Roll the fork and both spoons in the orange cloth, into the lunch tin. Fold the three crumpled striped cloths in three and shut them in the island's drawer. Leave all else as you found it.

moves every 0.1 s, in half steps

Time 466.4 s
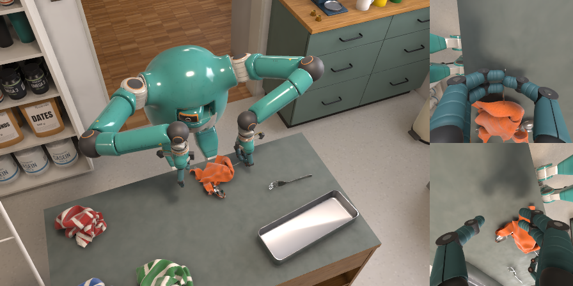C550 R465784452500600500504500600059t500462646i512538646m488538646e392743454 L523806486500600500543500410000t500510631i512496629m488497629e581720524

R507502503 L510500500
R506500501 L512500500500504500500
R507500503 L512500500
R507500503500498500500 L512498500500502500500
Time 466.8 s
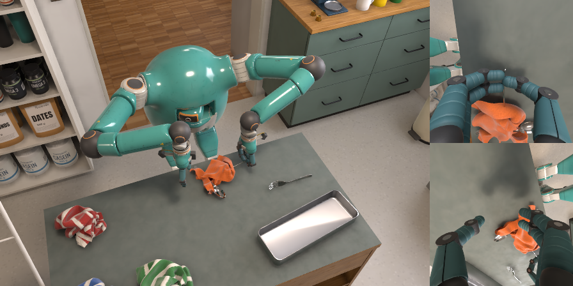C550 R467784453500600500503500600059t500462646i512538646m488538646e393744453 L526806486500600500541500409000t500510631i512496629m488497629e582721525

R507502503 L512498500500504500500
R509502502 L512500500
R509500502 L512500500498504500500
R507500503500498500500e506490501 L512500500
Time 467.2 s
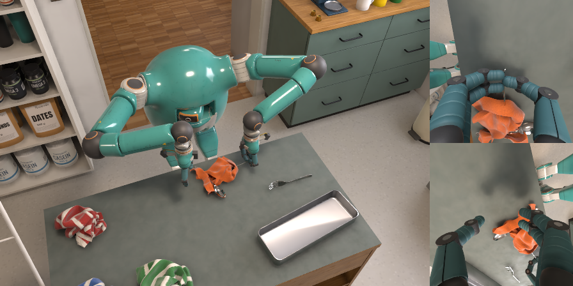C550 R468785453500600500502500600059t500462646i512538646m488538646e395744453 L528806485500600500538500408000t500510631i512496629m488497629e584721527

R507500503e506490501 L511500502500504500500
R507500503e506498499 L510500500
hold
hold
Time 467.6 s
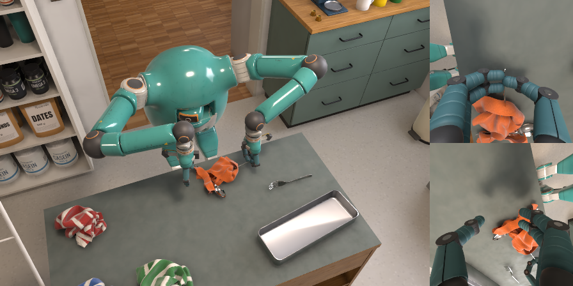C550 R469785453500600500501500600059t500462646i512538646m488538646e396743453 L530806485500600500537500407000t500510631i512496629m488497629e585722528

hold
hold
hold
hold
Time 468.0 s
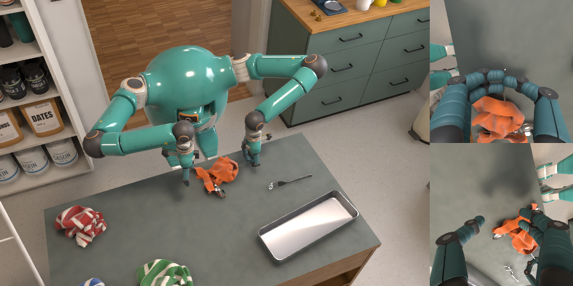C550 R469785453500600500501500600059t500462646i512538646m488538646e396743453 L530806485500600500537500407000t500510631i512496629m488497629e585722529

hold
hold
hold
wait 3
L502498500t500490494i500508495m500506496
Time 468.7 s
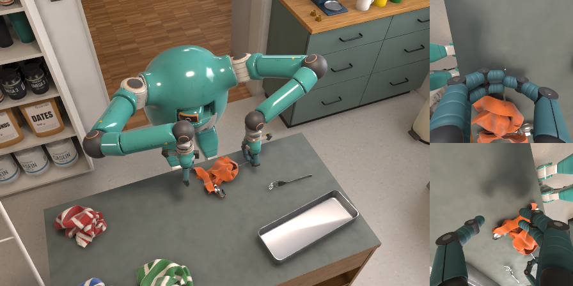C550 R469785454500600500501500600059t500462646i512538646m488538646e396743453 L530806485501600500537500407000t500510631i512496629m488497629e585722529

L503498495t500490493i500508494m500507495
L504498491
L506498491e498496500
L506498491500498502500e498494502
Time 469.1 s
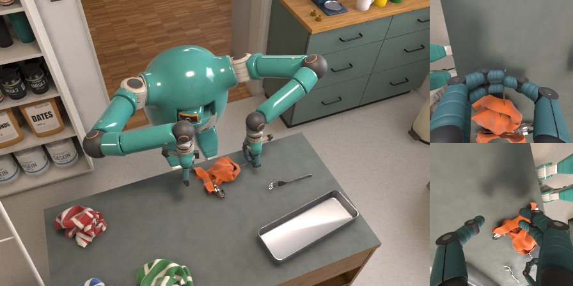C550 R469785454500600500501500600059t500462646i512538646m488538646e396743453 L531806484500600500537500407000t500510631i512497629m488497629e585721529

L506498491
L506498491
L506498491
L506498491
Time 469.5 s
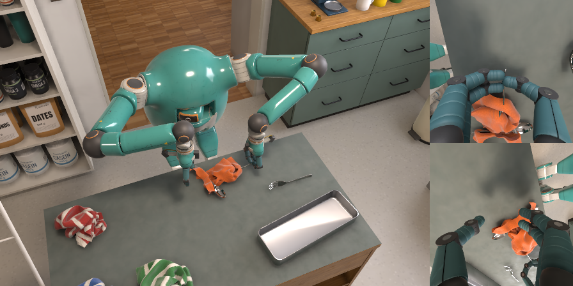C550 R469785454500600500501500600059t500462646i512538646m488538646e396743453 L532805482500600500538500407000t500510631i512497629m488497629e585721529

L506498491500498500500
L506498491
L507498493500498500500
L509498492
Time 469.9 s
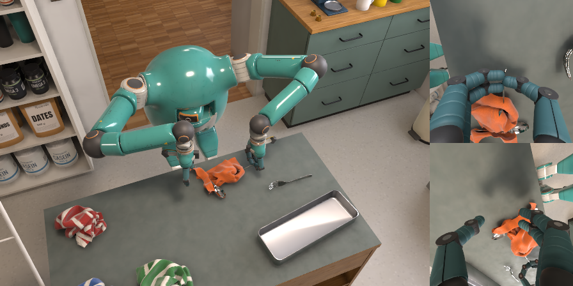C550 R469785454500600500501500600059t500462646i512538646m488538646e396743453 L533805480500600501539501408000t500510631i512497629m488497629e585721528

L509498496
L508498500
L507498503
L507498503
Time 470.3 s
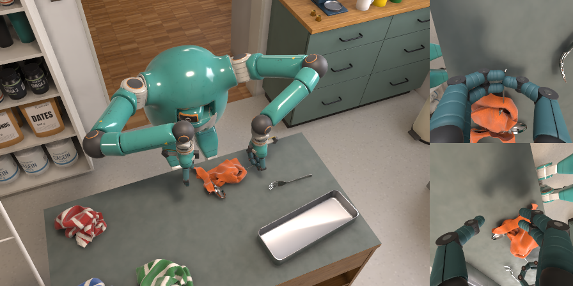C550 R469785454500600500501500600059t500462646i512538646m488538646e396743453 L535805480500600501539501408000t500510631i512497629m488497629e585722529

L507498503
L507500503
L509500502
L509498502
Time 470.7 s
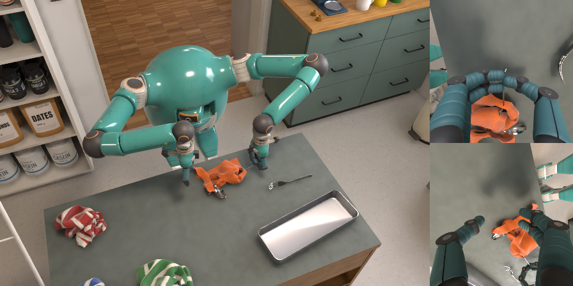C550 R469785454500600500501500600059t500462646i512538646m488538646e396743453 L536804480500600500539501408000t500510631i512497629m488497629e586722530

L509498502
L509498504
L509498504
L509498502
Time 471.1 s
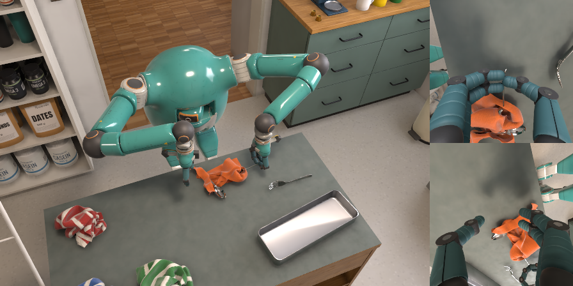C550 R469785454500600500501500600059t500462646i512538646m488538646e396743453 L538804481500600501539501408000t500510631i512497629m488497629e587722532

L509500502
L509500502
L509498504
L509498504
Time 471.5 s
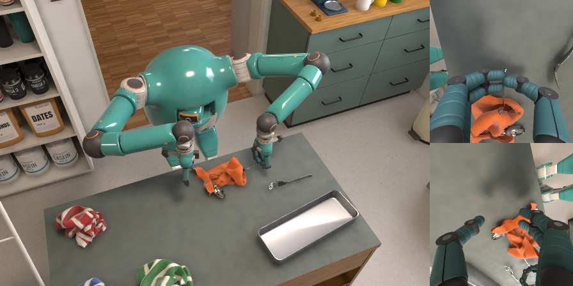C550 R469785454500600500501500600059t500462646i512538646m488538646e396743453 L540804481500600501539501408000t500510631i512497629m488497629e588722533

L509498502
L509500502
L509500502
L511500504
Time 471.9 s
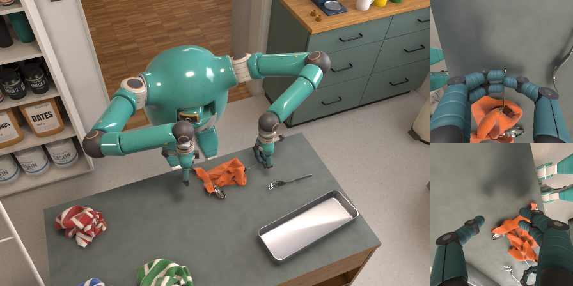C550 R469785453500600500501500600059t500462646i512538646m488538646e396743453 L541804482500600500539501408000t500510631i512497629m488497629e589723535

L511500504
L511500504
L511498504
L509498504
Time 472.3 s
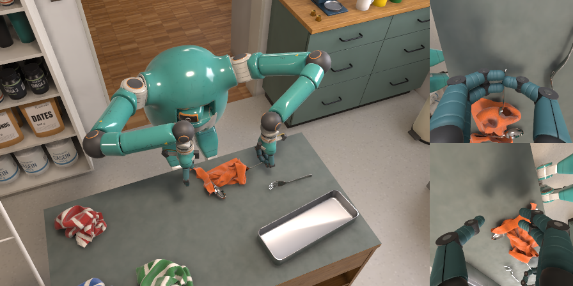C550 R469785454500600500501500600059t500462646i512538646m488538646e396743453 L544804483500600501539501408000t500510631i512497629m488497629e590723537

L509500504
L509500502
L509500502
L511500504
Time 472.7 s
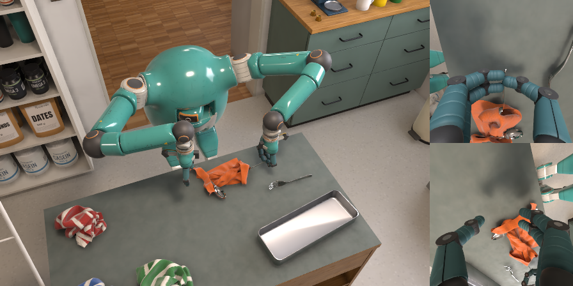C550 R469785454500600500501500600059t500462646i512538646m488538646e396743453 L546804483500600500539501408000t500510631i512497629m488497629e591723538

L511500504
L511500504
hold
hold
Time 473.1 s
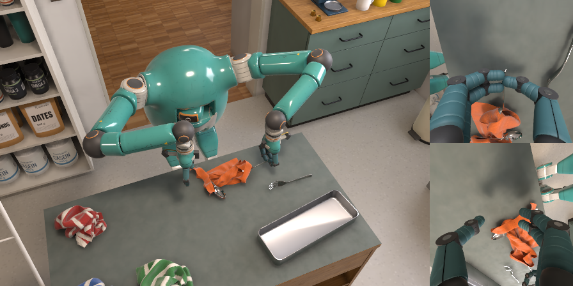C550 R469785454500600500501500600059t500462646i512538646m488538646e396743453 L548804484500600500539500408000t500510631i512497629m488497629e592724540

hold
hold
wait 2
L505500503
L509498504
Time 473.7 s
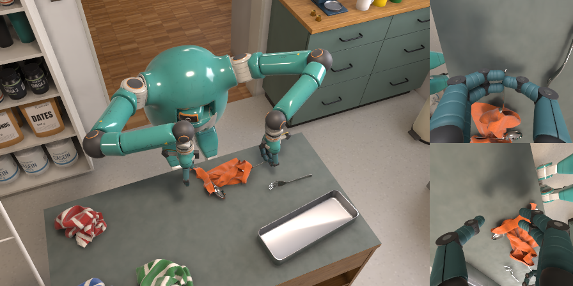C550 R469785453500600500501500600059t500462646i512538646m488538646e396743453 L548804484500600500539500408000t500510631i512497629m488497629e592724540

L513498506
L513500504498498500500
L511500504
L511500504500500500500
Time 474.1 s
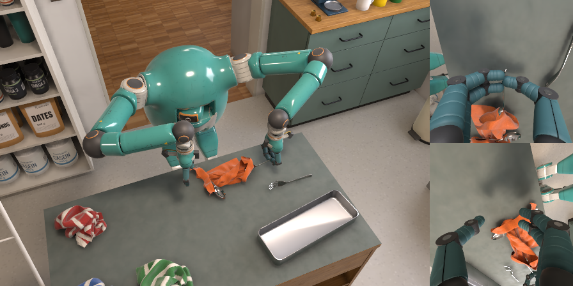C550 R469785454500600500501500600059t500462646i512538646m488538646e396743453 L550803485500600500540500408000t500510631i512497629m488497629e593724543

L511498504
L511498506
L511498506
L511500504
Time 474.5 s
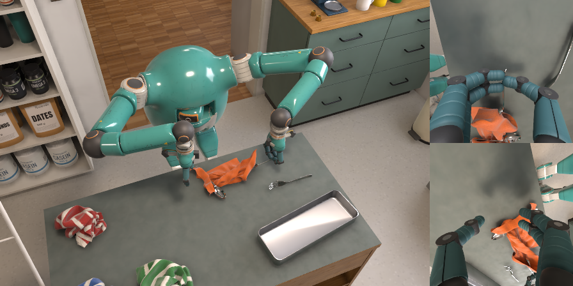C550 R469785454500600500501500600059t500462646i512538646m488538646e396743453 L553803486500600500540500408000t500510631i512497629m488497629e594725545

L511500504
L511500504e502494510
L511500504
L511498504
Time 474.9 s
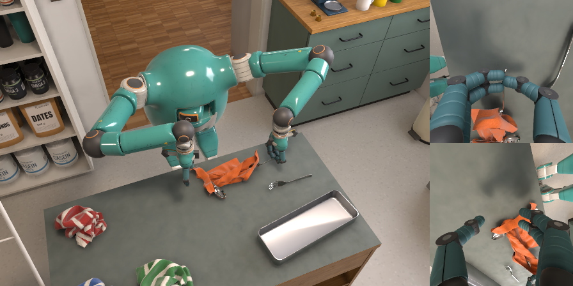C550 R469785454500600500501500600059t500462646i512538646m488538646e396743453 L555803487500600500540500408000t500510631i512497629m488497629e595724547

L511500506t500490494i500507495m500508494
L513498506
L513498506
L511498504
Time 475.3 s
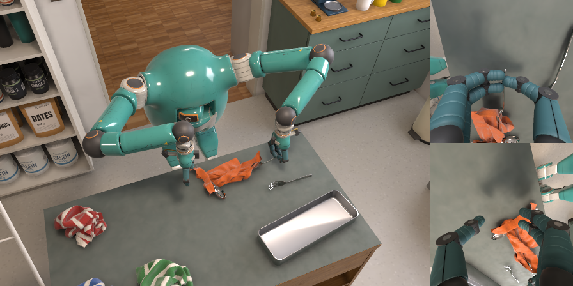C550 R469785454500600500501500600059t500462646i512538646m488538646e396743453 L557803488500600500540500408000t500510631i512497629m488497629e596725550

L509500504
L511500504
L511500504
L511498504
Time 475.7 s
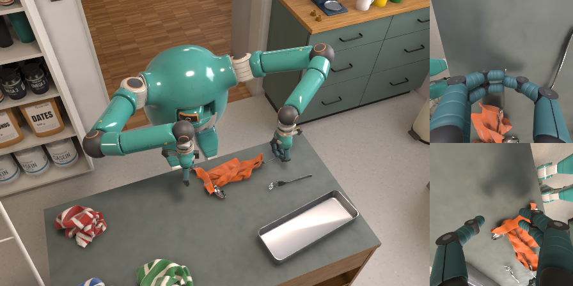C550 R469785454500600500501500600059t500462646i512538646m488538646e396743453 L559803489500600500540500408000t500510631i512497629m488497629e597726551

L511498506
L513500506
L513500506
L511500504
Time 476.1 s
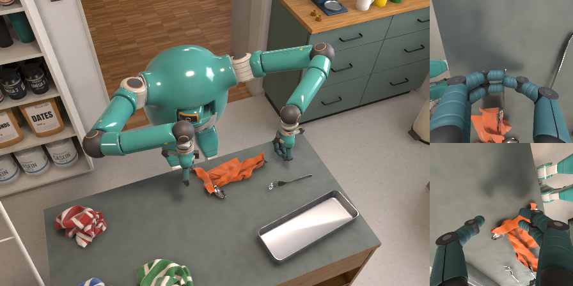C550 R469785454500600500501500600059t500462646i512538646m488538646e396743453 L562803490500600500540500408000t500510631i512497629m488497629e597726554

L511498504
L511498504
L511500504
L511500504
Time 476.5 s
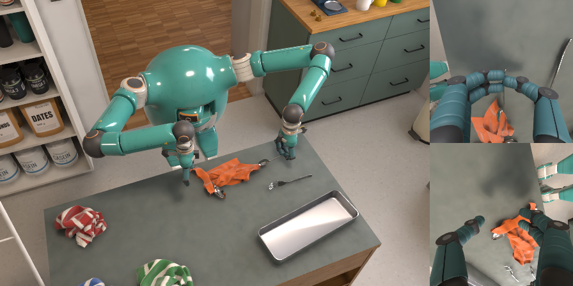C550 R469785454500600500501500600059t500462646i512538646m488538646e396743453 L565803491500600500540500408000t500510631i512497629m488497629e598727556

L509498504
L509498504
L511500504
L509500502
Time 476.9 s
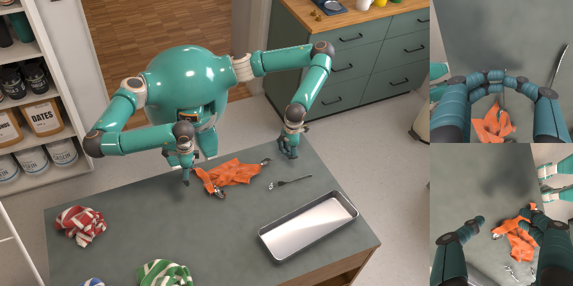C550 R469785454500600500501500600059t500462646i512538646m488538646e396743453 L567802492500600500540500408000t500510631i512497629m488497629e598727558

hold
hold
L519506504500502500500
L540512507500504500500
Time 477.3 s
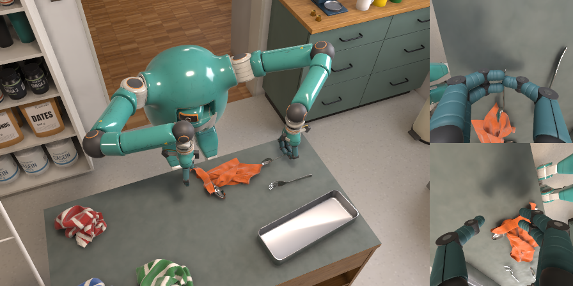C550 R469785453500600500501500600059t500462646i512538646m488538646e396743453 L569803492500600500539500408000t500510631i512497629m488497629e599728559

L542514508500504500500
L536512505500506500500
L525512503
L518514501500504498500
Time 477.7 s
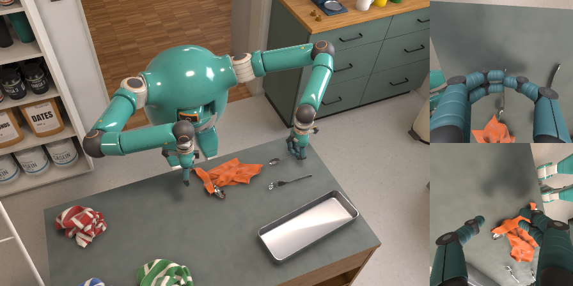C550 R469785454500600500501500600059t500462646i512538646m488538646e396743453 L576806494500600500536500407000t500510631i512497629m488497629e600730563

L512514500
L506512499498502500500
L502508500
L502504502500502500500
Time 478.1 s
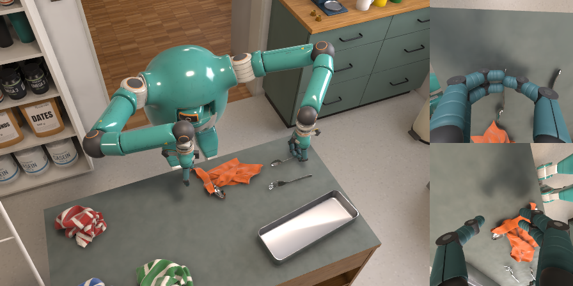C550 R469785454500600500501500600059t500462646i512538646m488538646e396743453 L578808494500600499534499406000t500510631i512497629m488497629e600731563

L500500500
hold
hold
hold
L500502500
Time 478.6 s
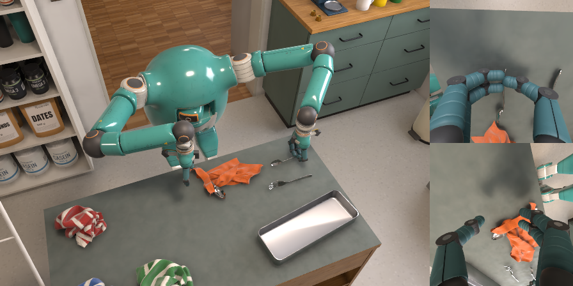C550 R469785454500600500501500600059t500462646i512538646m488538646e396743453 L578808494500600500534499406000t500510631i512497629m488497629e600731563

L500504500
L500506500
L500508500
L500508500
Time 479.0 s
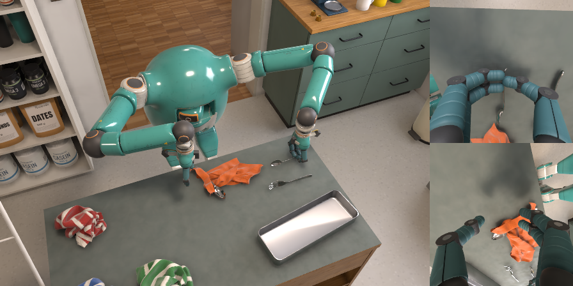C550 R469785454500600500501500600059t500462646i512538646m488538646e396743453 L578810494500600500534500406000t500510631i512497629m488497629e600731562

L502506500
L502506500
L500508500
hold
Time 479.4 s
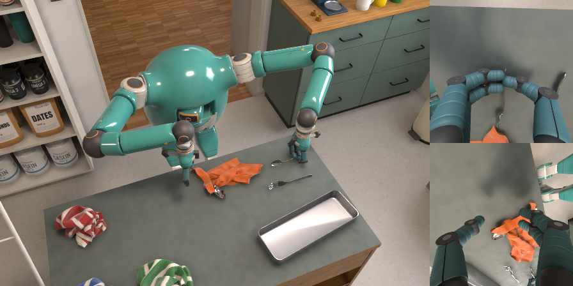C550 R469785454500600500501500600059t500462646i512538646m488538646e396743453 L579811494500600499534499406000t500510631i512497629m488497628e600731562

hold
hold
L500502500t500495498i500504498m500504498
Lt500500501i500501500m500501500
Lt500502500i500499500m500499500
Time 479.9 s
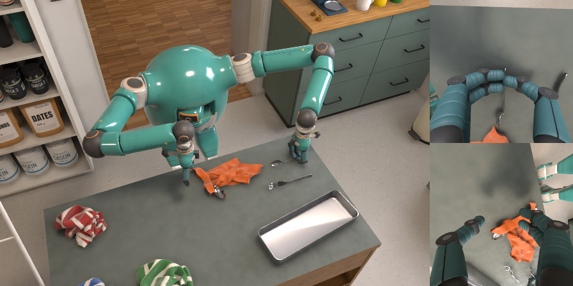C550 R469785454500600500501500600059t500462646i512538646m488538646e396743453 L579811494500600499534499406000t500511632i512496629m488497629e600731562

Lt500503499i500497500m500497500
Lt500504499i500496500m500496500
Lt500507499i500490501m500490501
Lt500512499i500484501m500484501
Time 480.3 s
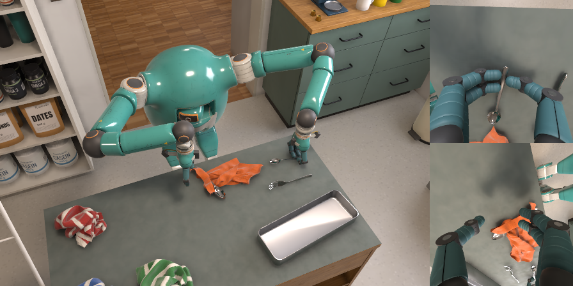C550 R469785454500600500501500600059t500462646i512538646m488538646e396743453 L579811494500600500534499406010t500517631i512490630m488490629e600731562

Lt500509499i500486501m500485501
Li500490501m500490501
hold
hold
hold
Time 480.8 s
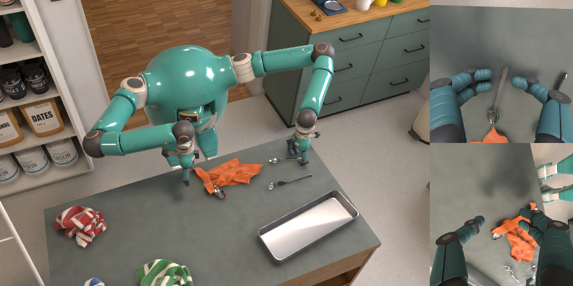C550 R469785454500600500501500600059t500462646i512538646m488538646e396743453 L579811494500600500534499406030t500524629i512478631m488478630e600731562

hold
hold
Lt500500499
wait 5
L500498500
hold
L500496500
L500492500
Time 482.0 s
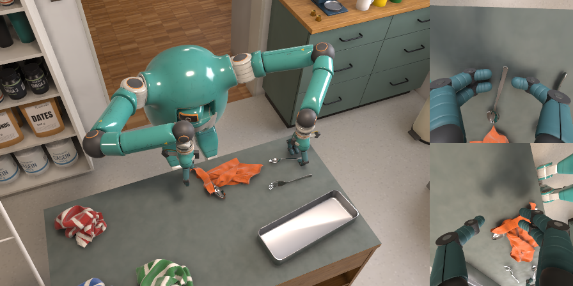C550 R469785454500600500501500600059t500462646i512538646m488538646e396743453 L579811494500600500534499406030t500524629i512478631m488478630e600731562

L500484500
L500478500
L500476500
L500476500
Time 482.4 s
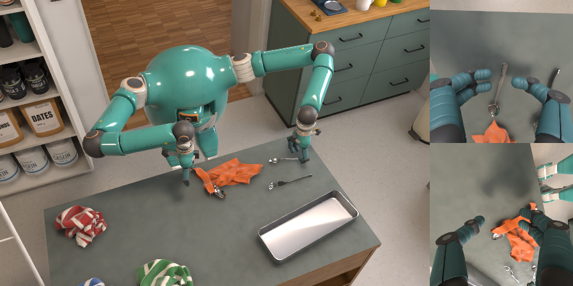C550 R469785454500600500501500600059t500462646i512538646m488538646e396743453 L579807494500600499534499406030t500524629i512478631m488478630e600731563

L493476497
L484476493e494486491
L473474489
L462472485
